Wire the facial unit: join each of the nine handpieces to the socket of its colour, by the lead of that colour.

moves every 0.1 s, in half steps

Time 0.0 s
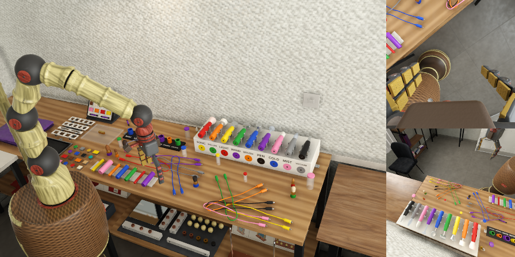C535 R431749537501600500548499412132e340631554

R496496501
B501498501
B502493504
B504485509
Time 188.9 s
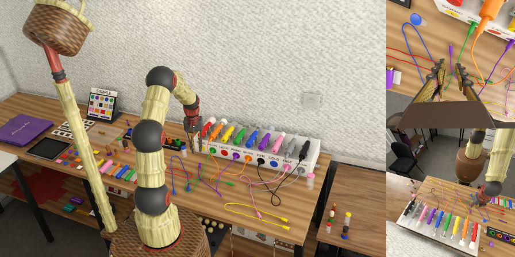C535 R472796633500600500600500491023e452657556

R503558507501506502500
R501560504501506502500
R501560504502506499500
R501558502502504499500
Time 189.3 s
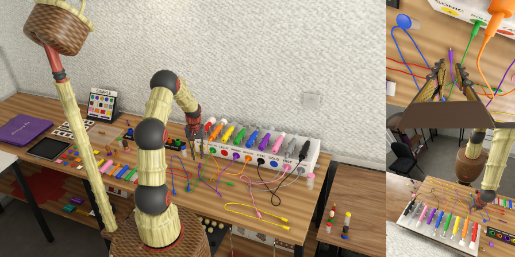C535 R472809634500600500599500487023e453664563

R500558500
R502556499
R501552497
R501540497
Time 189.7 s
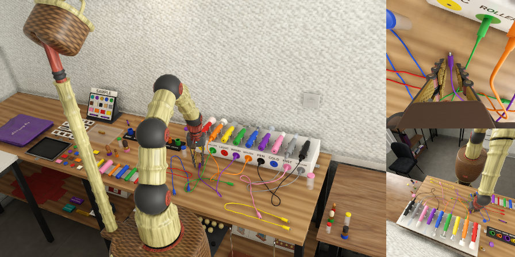C535 R473821635499600499599501486023e455672568

R500528496
hold
hold
R499496498
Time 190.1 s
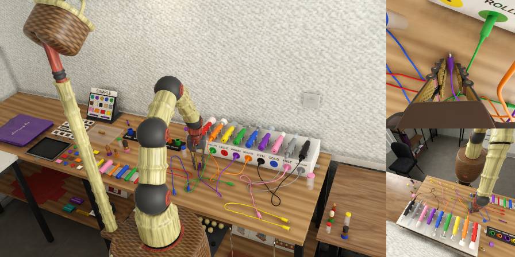C535 R473824635499600500599501486023e455674570

R499498498500500500477
hold
hold
hold
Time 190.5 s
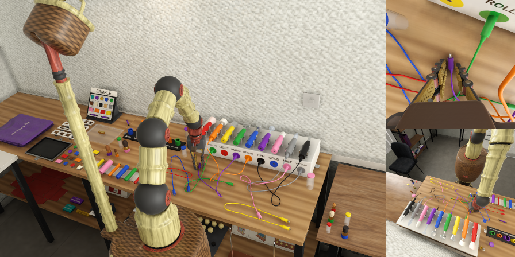C535 R472824635499600500599500486019e455674570

hold
hold
hold
hold
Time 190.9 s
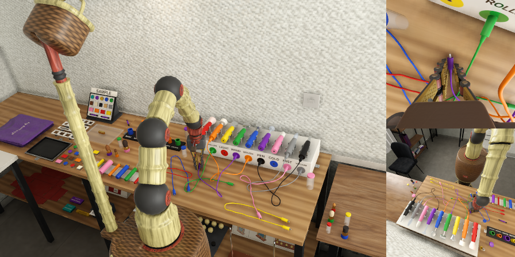C535 R472824635499600500599501486013e455674570

hold
hold
R501474497
R502448495
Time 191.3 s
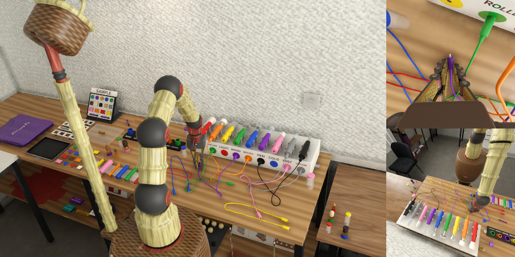C535 R472823635499600500599501486012e455673569

R503412492500502500500
R503388486500504500500
R506370487500506500500
R506366483498506501500
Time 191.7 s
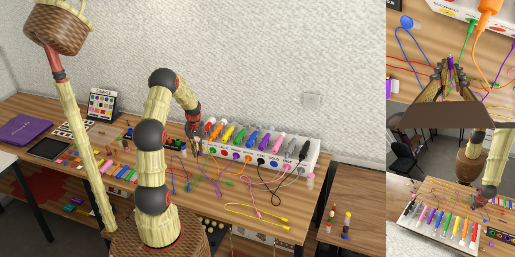C535 R473798632500600501599500483012e453660559

R506364483498508501500
R506364483498508501500
R509364479498510501500
R515366477498510501500
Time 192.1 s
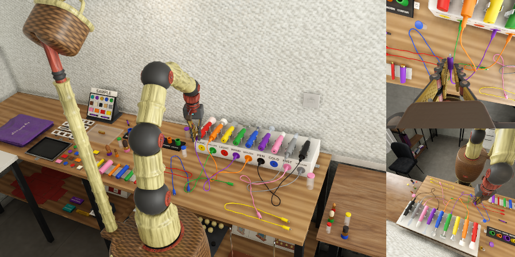C535 R474771628500600501597501477012e450647545

R529370470498510501500
R547384461498510501500
R572412449498512501500
R596446438498512501500
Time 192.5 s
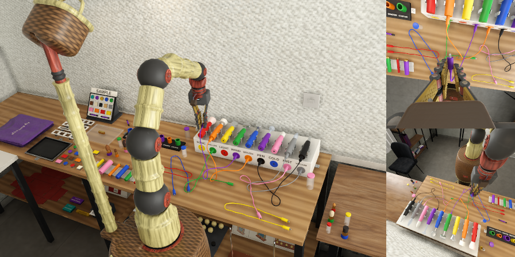C535 R486750620499600501595501470012e450639532

R609488433499512498500
R614518435499512498500
R612540440499510498500
R611550449499510498500
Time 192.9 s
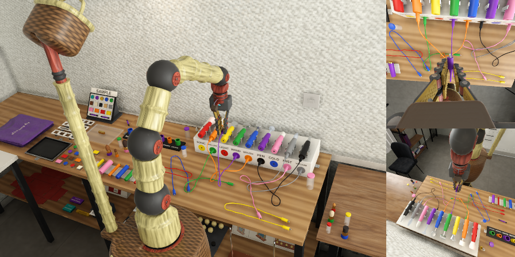C535 R509755607499600501593501463012e458639527

R608562459499510498500
R607572472499508498500
R601586489499508498500
R591594508
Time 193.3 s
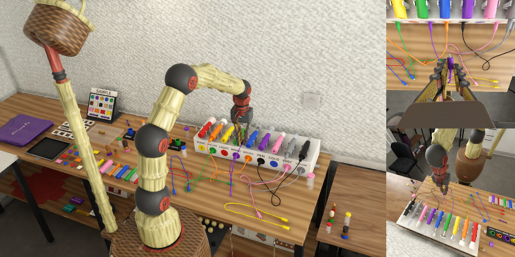C535 R530771603498600500590501457012e471646533

R579598521501504497500
R569594529
R554582531
R541564529
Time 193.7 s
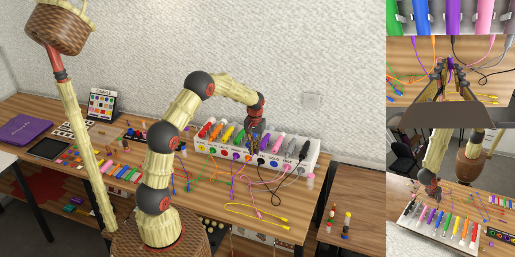C535 R544790609498600500590501456012e485660544

R530544527
R517528523501502497500
R507512512
hold
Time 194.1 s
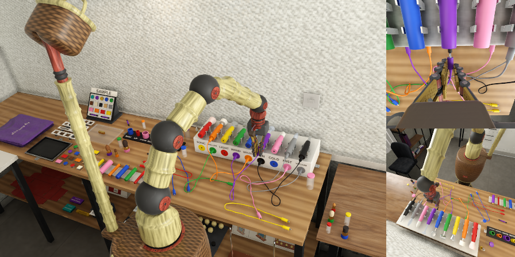C535 R548795613500600500589500455012e489666549

hold
hold
hold
hold
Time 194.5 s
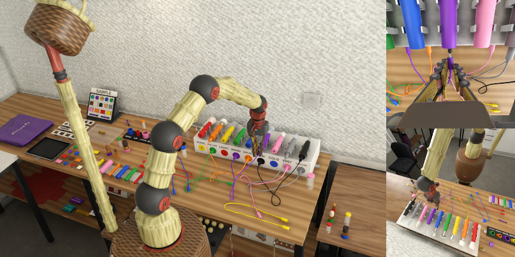C535 R547795613500600500589500455012e489666549

R498498501
R496498501
hold
hold
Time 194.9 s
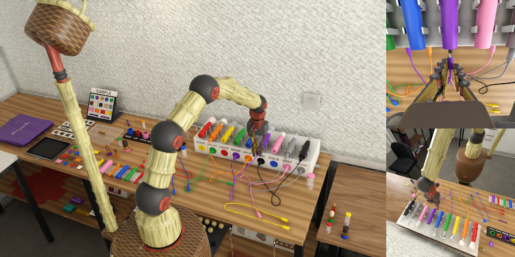C535 R547795613500600500589500455012e489667549

hold
R500496500
R502494506
R503494507
R503496507
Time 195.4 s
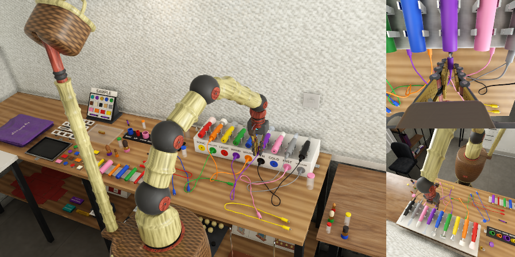C535 R548795615500600500589500455012e489667550

R503496507
R504494509
R504494509
R504496509502500499500
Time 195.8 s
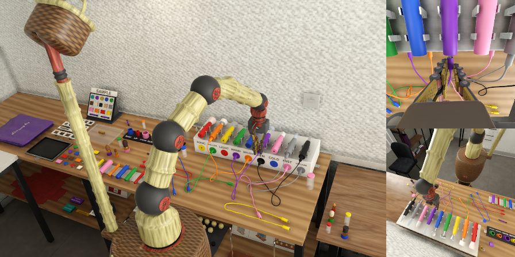C535 R549795616499600500589501455012e490668551

R504494511
R507494512503500497500
R508492514
R509492518505500496500
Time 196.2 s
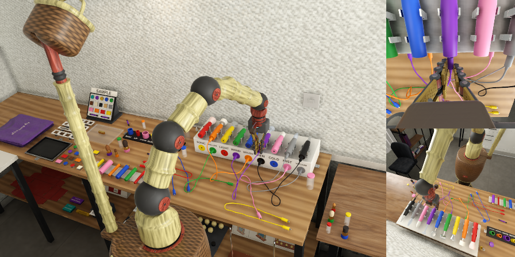C535 R549795617500600500589500455012e490669552

R510490520
R510490522507500497500
R510490520
hold
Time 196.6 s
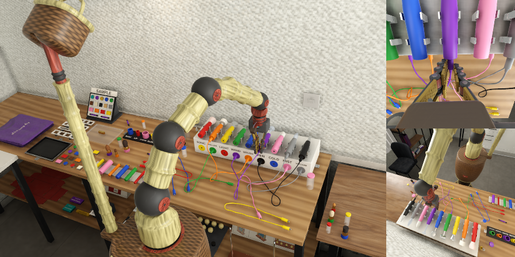C535 R550795618499600500589501455013e491670553

hold
hold
R509490518
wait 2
R501492504503500497500
R495496493501500497500
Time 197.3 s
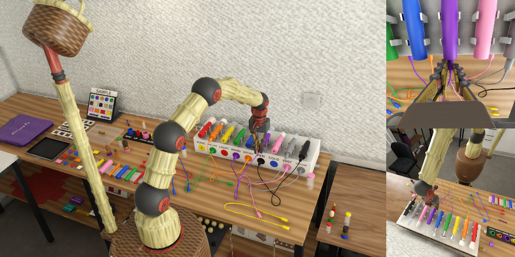C535 R550795618499600500589501455012e491671553

R494496490
R494496490500500500500
hold
hold
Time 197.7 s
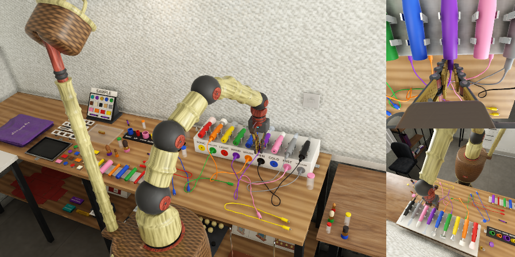C535 R550795618500600501589500455012e490669552

R496494495500500500500
hold
hold
R498494494
R498494494500500500510
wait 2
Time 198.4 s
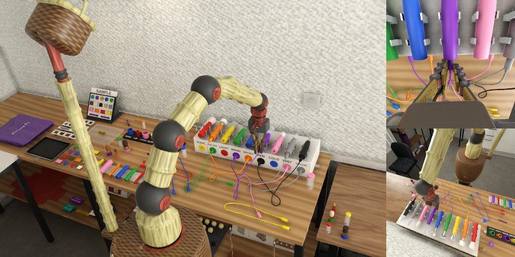C535 R550795618500600501589500455012e490669551

hold
hold
hold
R498498501
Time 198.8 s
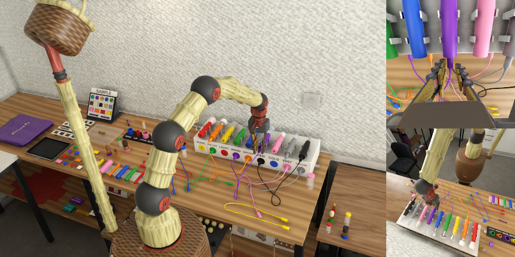C535 R550795618500600501589500455023e490669551

R490484491498500501500
R478468481
R451462467500512500500
R425470456500528500500
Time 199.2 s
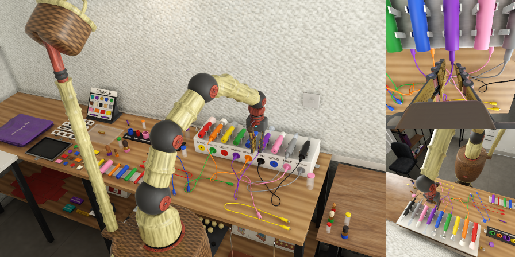C535 R545790614500600500588500453023e486663548

R419480456500550500500
R428490463498568501500
R441496469498578501500
R449498472498578501500
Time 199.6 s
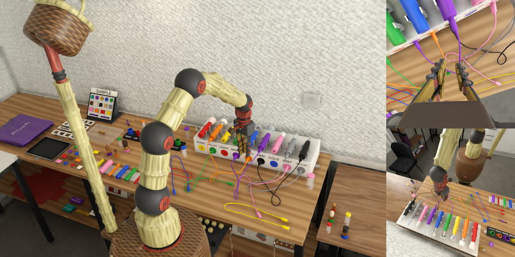C535 R530788607501600500559500419023e477655542

R451496474499580503500
R451496474499580503500
R451496472498580501500
R451502472498578501500
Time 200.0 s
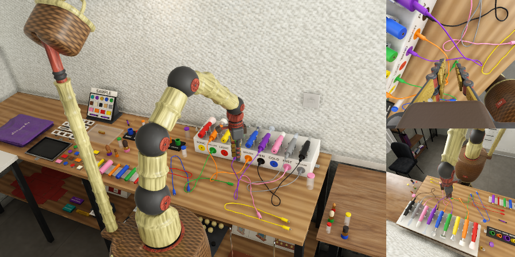C535 R520788601500600500505500400023e471651538

R449510472500578500500
R449516472500576500500
R457522476498562501500
R467524481498544501500
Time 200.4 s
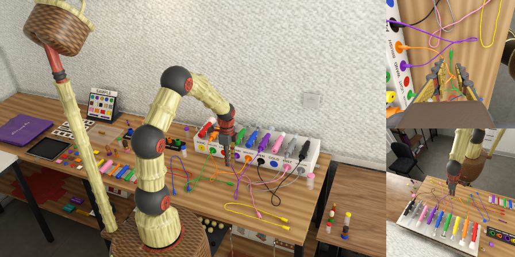C535 R509792596500600500455500411023e467649536

R481518488500524500500
hold
hold
hold
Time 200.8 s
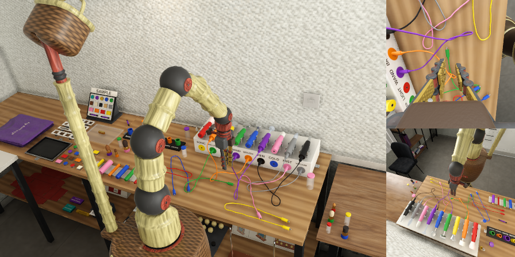C535 R507794595500600500445500416023e466649536

hold
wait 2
R502496495
hold
hold
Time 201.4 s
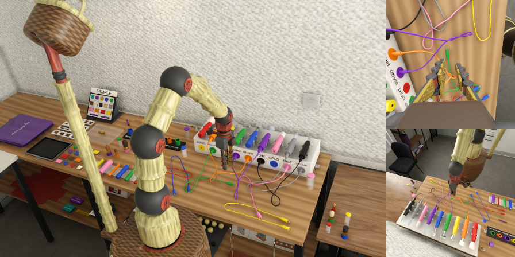C535 R507794595500600500445500416023e466649536

R499498498
hold
R499504498
R502522495500494500500
R503542492501490502500
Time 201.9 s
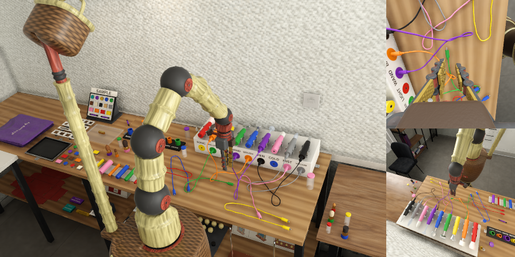C535 R507796595500600499447500415023e467650537

R503556492501490502500
R504560494502492499500
R502564495
R500564496
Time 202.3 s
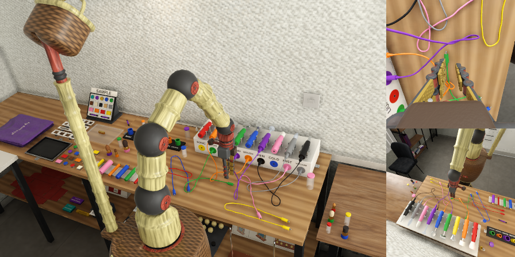C535 R508810594499600500452500412023e472657542

R499562496
R499552503
R500534517
R499522524
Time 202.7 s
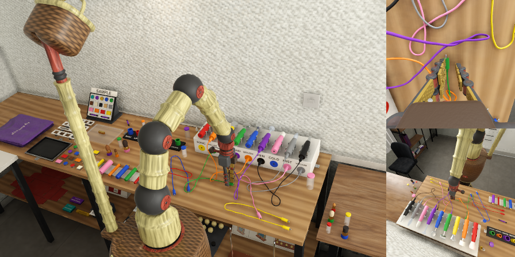C535 R508821595499600500452499412023e475664549

R500518517
R499516503
R499506498
hold
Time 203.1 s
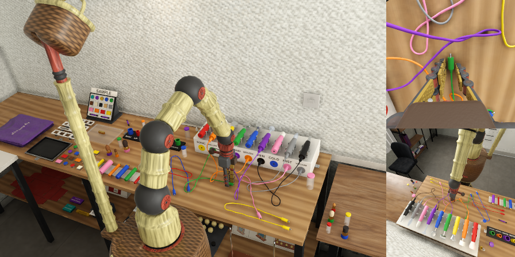C535 R508825598500600500452500412023e476667551

hold
hold
R501498497500498500477
hold
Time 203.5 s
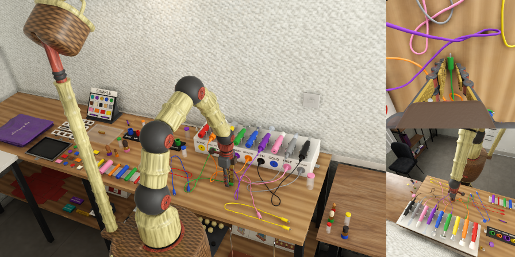C535 R508825598500600500452500412023e476667551

R502496499
hold
hold
hold
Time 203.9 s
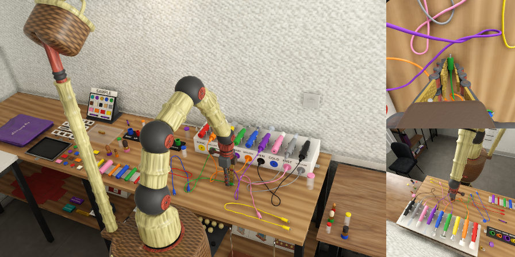C535 R508824598500600500452500412013e476667551

hold
hold
R499474498
R500446500500494500500
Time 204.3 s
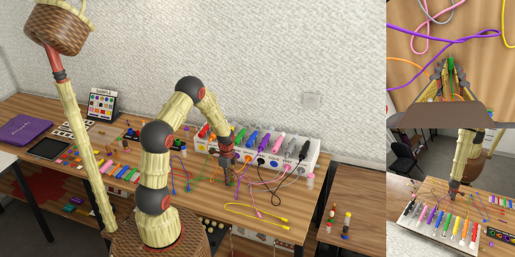C535 R508823598500600500452500412012e476666550

R498412505500474500500
R494394511500450500500
R493394515500432500500
R492406514500420500500
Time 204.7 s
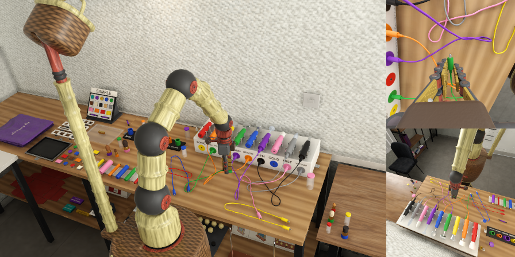C535 R507804600501600501482501402012e469655543

R494418513500416500500
R495422515500416500500
R496424517500416500500
R500426522500416500500
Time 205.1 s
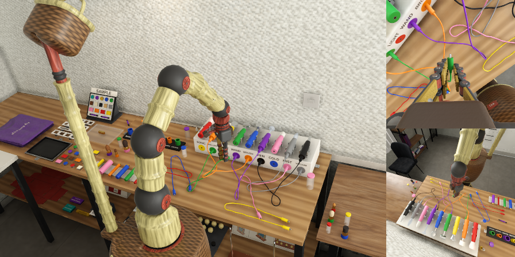C535 R506787603501600501542501409012e464648537

R507438536500418500500
R517458556500420500500
R530508572500432500500
R536554578502450499500
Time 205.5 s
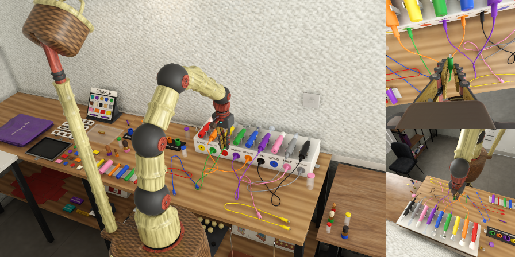C535 R509780614501600501584500445012e465649541

R537574569502474499500
R533562558
R524542540
R514526527
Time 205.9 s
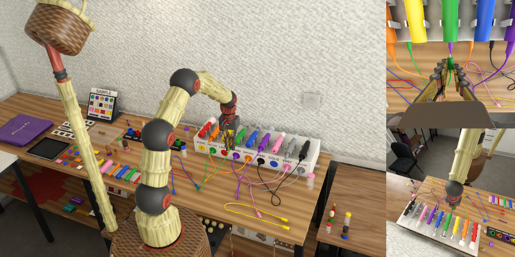C535 R516794628500600501590500456012e472661554

R507510512
R503502501
R501498497
hold
